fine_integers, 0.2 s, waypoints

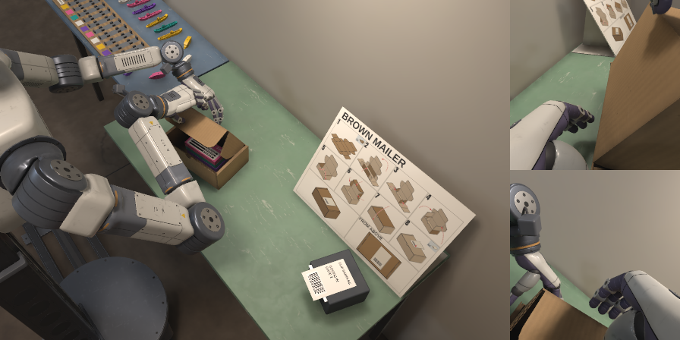R 489 9 989, 36 4 -93, 93 11 36, 47, tips 14 16 124, 21 78 125, 4 78 125, -13 79 121, -27 81 109. L 564 83 838, -39 -31 -87, -62 78 0, 96, tips 15 12 123, 21 -106 124, 4 -107 125, -12 -107 122, -28 -104 102. Base. Camera 59 -784 1927, 38 45 -81, 76 -65 0
48911,871,98850,19127,21414,3959,4691,1436,1632,12408,2117,7817,12535,402,7829,12527,-1278,7909,12144,-2740,8093,10900,56355,8320,83797,8699,-24886,2317,9600,1473,1203,12303,2073,-10591,12380,364,-10653,12531,-1244,-10689,12151,-2818,-10442,10219,0,0,0

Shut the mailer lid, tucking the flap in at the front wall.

48486,912,96255,18550,20858,4921,4930,1564,1390,12412,2055,7815,12544,406,7826,12543,-1282,7912,12140,-2752,8133,10908,56384,8333,83777,8697,-24883,2315,9600,1512,1259,12312,2073,-10671,12387,367,-10671,12529,-1241,-10707,12146,-2797,-10414,10264,-1,8,3
